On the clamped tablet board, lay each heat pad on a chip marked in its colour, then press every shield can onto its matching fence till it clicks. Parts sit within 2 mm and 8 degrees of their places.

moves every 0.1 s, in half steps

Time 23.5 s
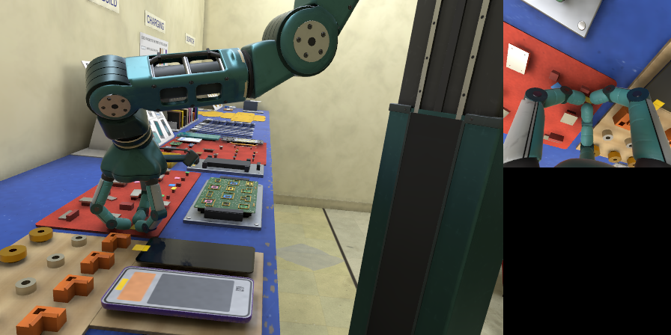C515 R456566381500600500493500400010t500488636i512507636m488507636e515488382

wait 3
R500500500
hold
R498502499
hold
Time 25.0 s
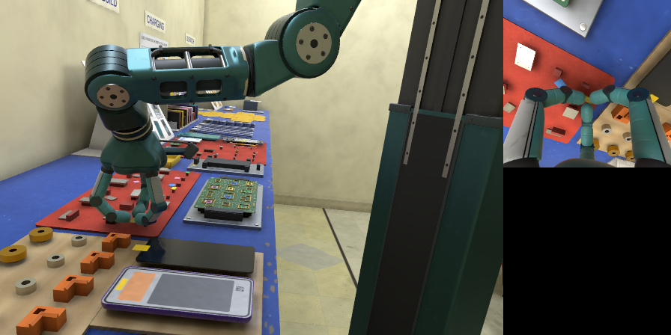C515 R456563382500600500493500400010t500488636i512507636m488507636e516489382

R504490505
hold
hold
hold
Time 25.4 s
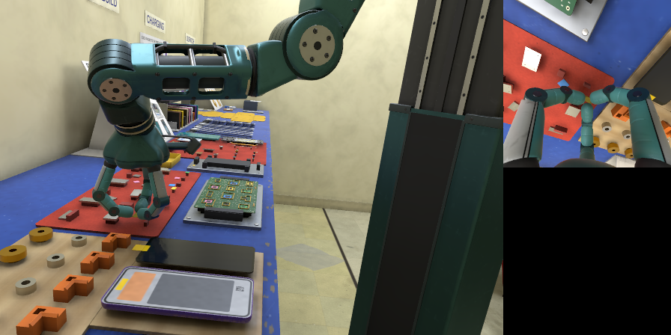C515 R456561382500600500493500400010t500488636i512507636m488507636e517489383

R504490505
R513480516
R530476538
R546474559501498498500
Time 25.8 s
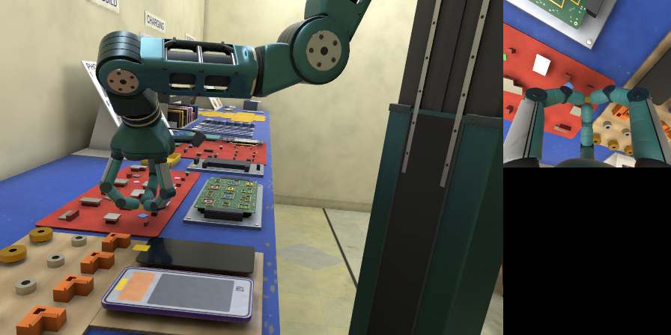C515 R459558386500600500493500400010t500488636i512507636m488507636e522491385

R558484575
R561496580500498500500
R560500579
R560500579500498500500
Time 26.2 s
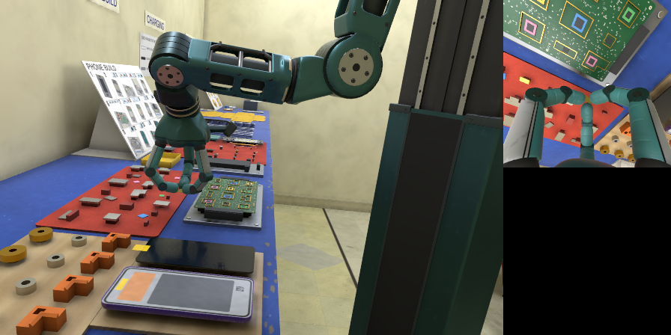C515 R471556401500600500495500400010t500487636i512507636m488507636e537495391

R561500577
R561502577503498500500
R559506576503498500500
R554508570
